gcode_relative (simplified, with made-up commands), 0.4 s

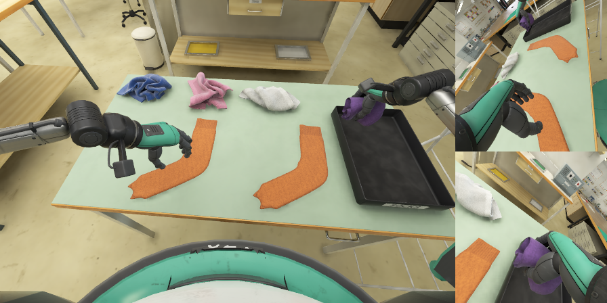R 536 -416 917, 1 0 -100, 99 -13 1, 23, tips 15 28 124, 21 65 125, 4 65 125, -13 61 122, -28 62 109. L 352 143 932, 0 0 -100, -57 82 0, 54, tips 15 -12 124, 21 -81 126, 4 -81 125, -12 -81 121, -28 -83 109. Base. Head 0 54. Camera 93 0 1370, 54 0 -84, 0 -100 0

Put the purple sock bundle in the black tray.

T1 G91 G1 X0.6 Y-63.1 Z-10.5 A0.0 B0.0 C0.0 S21.2
T2 G91 G1 X0.0 Y0.0 Z0.0 A0.0 B0.0 C0.0 S53.3
